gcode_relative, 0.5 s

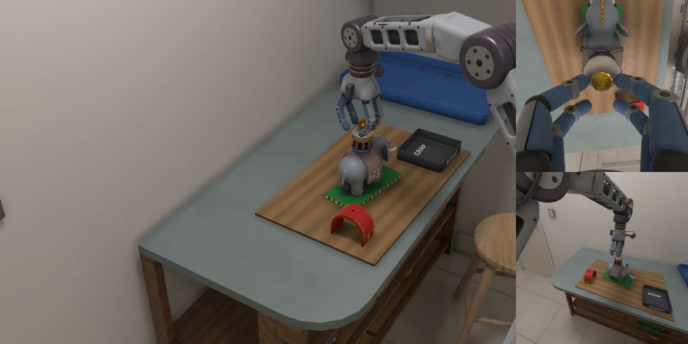R 904 -226 227, 0 0 -100, -99 15 0, 30, tips 19 -23 147, 18 23 147, -18 22 147, -18 -22 146. Base. Camera 244 1106 1131, 49 -66 -58, -82 -57 -5

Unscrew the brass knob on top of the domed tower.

G91 G1 X0.0 Y0.0 Z0.0 A0.0 B0.0 C0.0 S17.7
M100 (thumb) 0.0 7.3 0.0
M100 (index) 0.0 -6.3 0.1
M100 (middle) 0.0 -7.3 0.2
M100 (ring) 0.0 5.4 -0.1
